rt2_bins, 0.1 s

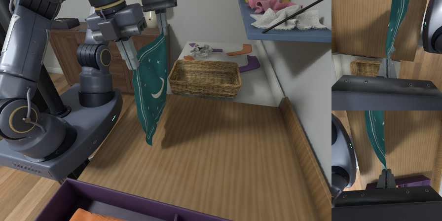R 367 -47 335, 15 12 -98, 99 0 16, 2. L 367 231 334, 15 -12 -98, -99 0 -16, 2. Base. Camera 566 -424 515, -24 74 -62, 96 27 -4

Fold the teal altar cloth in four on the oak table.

0 129 125 125 126 129 128 255 129 127 125 130 129 130 255 128 128 128
